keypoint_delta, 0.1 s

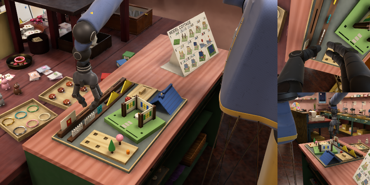R -230 965 1317, 2 100 -1, 98 -2 -22, 15, tips 0 -19 177, 15 18 178, -15 18 178. Camera 1107, 0 57 82, 100 0 0

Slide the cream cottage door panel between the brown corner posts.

R453508488502500505489501496t500500500i500499500m500500500
